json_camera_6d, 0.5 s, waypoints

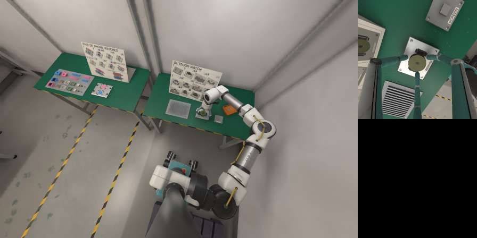R 218 -53 1069, 0 36 93, -37 87 -34, 60, tips 0 -37 200, 31 19 200, -32 18 200. Camera 1764, 0 -36 -93
{"arm": {"position": [0.218, -0.053, 1.069], "rotation": [0.931, 0.340, -0.132, -0.365, 0.868, -0.338], "gripper": 0.060, "thumb": [0.000, -0.037, 0.200], "index": [0.031, 0.019, 0.200], "middle": [-0.032, 0.018, 0.200]}}

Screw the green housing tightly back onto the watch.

{"arm": {"position": [0.217, -0.054, 1.069], "rotation": [0.669, -0.692, 0.270, 0.743, 0.625, -0.241], "gripper": 0.060, "thumb": [0.000, -0.036, 0.200], "index": [0.031, 0.019, 0.200], "middle": [-0.032, 0.018, 0.200]}}
